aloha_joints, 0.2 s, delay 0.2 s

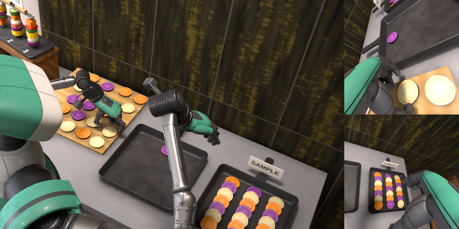R joints 102 52 -61 117 -103 103 -120, 436 -155 396, 0 0 -100, 100 0 0, 96, tips 15 -12 123, 21 106 124, 4 106 125, -13 107 122, -28 104 102. L joints 0 52 -1 112 69 -67 -27, 428 290 45, 0 1 -100, -72 69 1, 41, tips 15 -8 117, 15 -85 119, 6 -44 74, -10 -41 66, -22 -39 60. Torso joints 320. Base. Camera -119 -788 1278, 44 58 -68, 85 -52 10
[0.003, 0.916, -0.017, 1.961, 1.210, -1.165, -0.477, 0.43, 0.015, -0.008, 0.117, 0.015, -0.085, 0.119, 0.006, -0.044, 0.074, -0.010, -0.041, 0.066, -0.022, -0.039, 0.060, 1.778, 0.902, -1.070, 2.048, -1.793, 1.795, -2.095, 1.00, 0.015, -0.012, 0.123, 0.021, 0.106, 0.124, 0.004, 0.106, 0.125, -0.013, 0.107, 0.122, -0.028, 0.104, 0.102, 0.320, 0.000, 0.000, 0.000]

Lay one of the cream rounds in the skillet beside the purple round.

[0.002, 0.903, -0.032, 1.939, 1.201, -1.146, -0.495, 0.43, 0.015, -0.008, 0.117, 0.015, -0.085, 0.119, 0.006, -0.044, 0.074, -0.010, -0.041, 0.066, -0.021, -0.039, 0.060, 1.778, 0.901, -1.070, 2.047, -1.793, 1.794, -2.096, 1.00, 0.015, -0.012, 0.123, 0.021, 0.106, 0.124, 0.004, 0.106, 0.125, -0.013, 0.107, 0.122, -0.028, 0.104, 0.102, 0.320, 0.000, 0.000, 0.000]
